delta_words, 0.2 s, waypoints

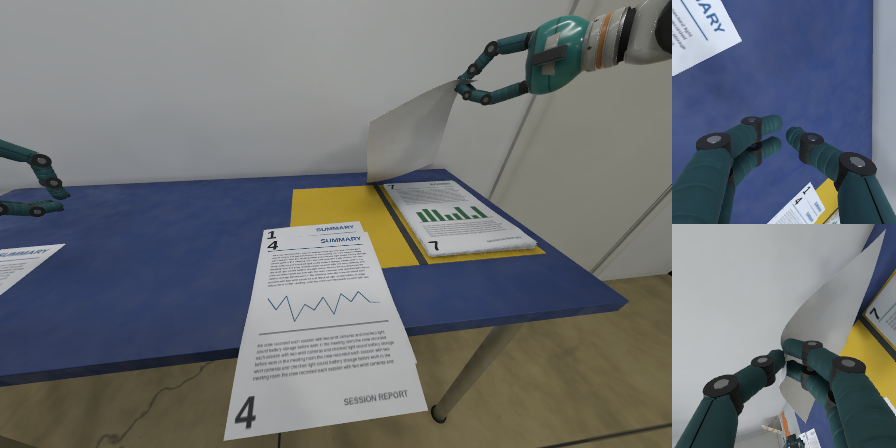R 240 22 480, -60 29 74, 19 96 -22, 0, tips 0 -6 147, 12 7 148, -12 6 148. L -451 169 313, 19 86 47, 30 -50 81, 3, tips 0 11 145, 12 -10 147, -12 -10 147. Base. Head 0 35. Camera 1036, 0 57 82, 100 0 0

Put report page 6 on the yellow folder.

R right 27 down 34 near 30 tipnear 3 tipright 2t500507497i500496498m500494497 L right 0 tipaway 0 open 1t500500500i500500500m500500500 B500500500
